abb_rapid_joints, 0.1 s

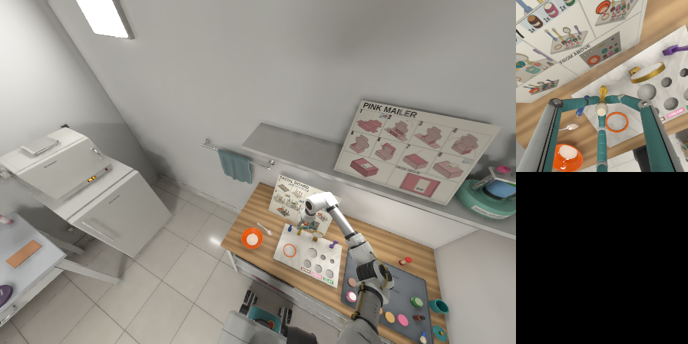R joints 65 26 -64 77 -115 96 20, 587 -61 130, 2 4 -100, -91 -42 -3, 11, tips 0 -11 199, 10 6 199, -11 7 199. Torso joints 440. Base. Camera 56 22 1163, 62 25 -74, 36 -93 0
MoveAbsJ [65.2,25.8,-64.5,77.3,-114.7,95.6,19.6], vmax, fine, tool0;
g_MoveTo 11.1;
Set_thumb [0.0,-11.0,198.6];
Set_index [9.8,6.4,198.6];
Set_middle [-11.3,6.7,199.0];
Set_torso [439.7];
Set_base [0.0,0.0,0.0];

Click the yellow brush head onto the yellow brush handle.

MoveAbsJ [64.8,25.8,-64.7,76.9,-115.0,95.0,19.4], vmax, fine, tool0;
g_MoveTo 0.0;
Set_thumb [0.0,-1.6,195.4];
Set_index [-2.4,0.1,193.7];
Set_middle [2.0,-2.1,193.9];
Set_base [-0.1,0.1,0.0];
